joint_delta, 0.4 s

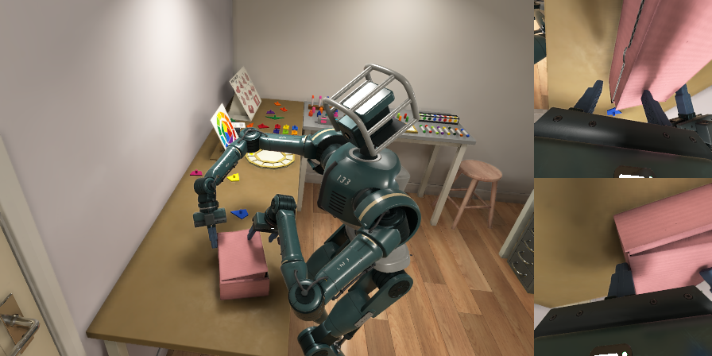R joints 89 31 -101 82 -63 59 -44, 511 -54 70, -8 51 -86, -99 6 12, 0. L joints 64 23 -73 126 -122 89 -1, 352 -26 101, 23 -35 -91, 96 -4 26, 68. Torso joints 307. Base. Camera 581 869 916, -22 -82 -52, -97 23 5

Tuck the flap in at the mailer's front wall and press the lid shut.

R500500500500500500500500 L482499514448578490472506 B500500500
